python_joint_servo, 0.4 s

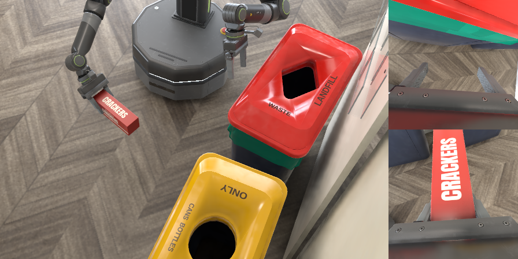R joints 37 1 35 52 -59 93, 626 -48 389, 22 67 -71, 95 -31 0, 59. L joints -4 34 133 14 -106 101, 390 394 580, 37 29 -88, 93 -12 35, 100. Torso joints 421. Camera 1461 661 1867, -50 -20 -84, -40 91 2
right.servo_j([0.653, 0.015, 0.602, 0.908, -1.023, 1.628])
right.gripper.move(0.059)
left.servo_j([-0.077, 0.590, 2.327, 0.246, -1.848, 1.760])
left.gripper.move(0.100)
torso.move(0.421)

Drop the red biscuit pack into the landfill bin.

right.servo_j([0.677, 0.016, 0.520, 0.949, -0.987, 1.571])
right.gripper.move(0.055)
left.servo_j([-0.093, 0.566, 2.309, 0.219, -1.819, 1.740])
torso.move(0.460)
